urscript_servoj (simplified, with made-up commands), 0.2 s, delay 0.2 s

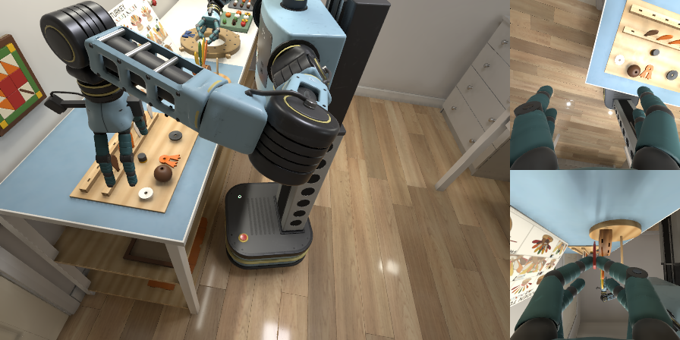R joints 50 96 -93 58 -10 99 -44, 283 -531 906, 24 87 -44, -97 26 0, 0, tips 19 -8 130, 19 7 130, -19 23 131, -19 -23 131. L joints 141 70 -124 107 -71 99 -56, 420 342 1074, 0 0 -100, 0 -100 0, 112, tips 19 66 131, 19 -66 131, -19 -66 131, -19 66 131. Torso joints 669. Base. Camera 250 732 1468, -13 -64 -75, -99 11 8
right: servoj([0.8707, 1.6761, -1.6242, 1.0106, -0.1660, 1.7334, -0.7685])
right: rq_move(255)
right: set_thumb([0.019, -0.008, 0.130])
right: set_index([0.019, 0.007, 0.130])
right: set_middle([-0.019, 0.023, 0.131])
right: set_ring([-0.019, -0.023, 0.131])
left: servoj([2.4582, 1.2265, -2.1664, 1.8703, -1.2350, 1.7320, -0.9860])
left: rq_move(0)
left: set_thumb([0.019, 0.066, 0.131])
left: set_index([0.019, -0.066, 0.131])
left: set_middle([-0.019, -0.066, 0.131])
left: set_ring([-0.019, 0.066, 0.131])
set_torso([0.669])
set_base([0.000, 0.000, 0.0000])

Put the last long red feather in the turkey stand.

right: servoj([0.8283, 1.6848, -1.6852, 1.0397, -0.1029, 1.7353, -0.8493])
right: set_thumb([0.018, 0.001, 0.126])
right: set_index([0.019, -0.005, 0.124])
right: set_ring([-0.019, -0.024, 0.131])
left: servoj([2.4571, 1.2247, -2.1668, 1.8691, -1.2354, 1.7315, -0.9861])
set_base([0.000, 0.000, -0.0001])
